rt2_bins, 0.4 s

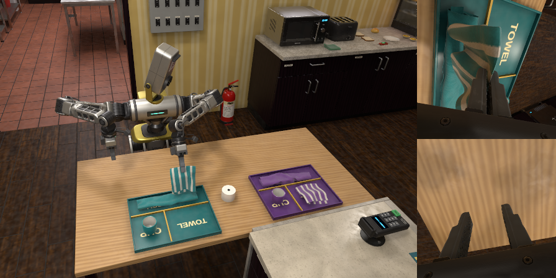R 378 -269 157, 0 0 -100, 100 1 0, 40. L 581 36 165, 56 1 -83, 83 0 56, 3. Base. Camera 1707 -229 1178, -77 26 -58, 29 95 4

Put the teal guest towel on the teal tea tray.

0 128 128 128 128 128 128 162 176 129 127 128 84 129 247 128 128 128
